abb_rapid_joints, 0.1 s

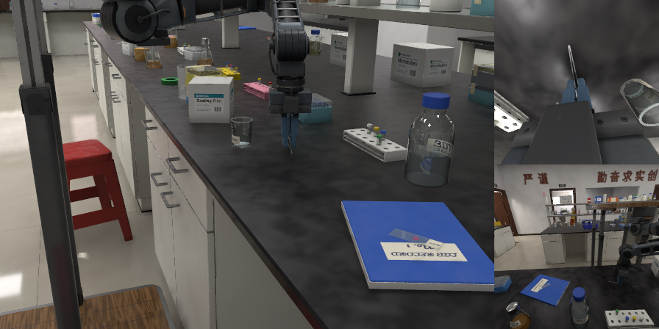R joints -13 101 105 125 -89 -71 -2, 625 -279 26, 1 -2 -100, -95 32 -1, 8. Torso joints 221. Camera 142 -1304 375, 32 88 -34, 94 -34 0
MoveAbsJ [-13.4,100.7,105.5,124.9,-89.3,-70.6,-1.7], vmax, fine, tool0;
g_MoveTo 7.9;
Set_torso [220.9];

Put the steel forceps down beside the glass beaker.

MoveAbsJ [-13.4,99.7,106.6,124.7,-88.0,-70.4,-1.9], vmax, fine, tool0;
g_MoveTo 7.4;
